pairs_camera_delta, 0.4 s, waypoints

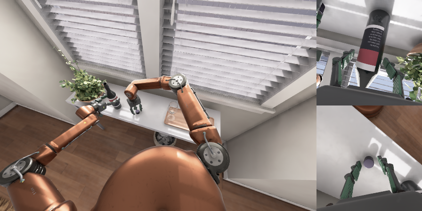R -194 51 968, 0 56 83, -84 44 -30, 62. L -393 -70 915, 36 -45 82, -92 -32 22, 102. Camera 860, 0 -56 -83

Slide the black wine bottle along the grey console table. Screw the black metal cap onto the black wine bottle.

R: position x=+1 y=-1 z=+0 grip=-51 | L: position x=+0 y=+0 z=+0 rotation rx=+0.0 ry=+0.1 rz=+0.0 grip=-51
